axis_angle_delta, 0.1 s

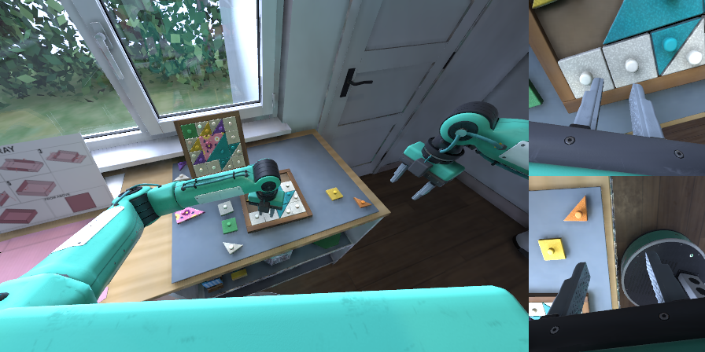R 432 -432 993, -1 0 -100, -92 -40 1, 60. L 456 -25 828, 1 0 -100, -24 -97 0, 28. Base. Head -2 49. Camera 133 -6 1402, 66 -2 -75, -4 -100 0

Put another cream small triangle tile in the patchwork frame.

right position: 0.0 0.0 0.0; rotation: -0.99 -0.15 -0.02 0.1
left position: -3.4 4.2 0.1; rotation: 0.04 0.10 0.99 2.3
base: 0.0 0.0 0.0
head: -0.1 0.0
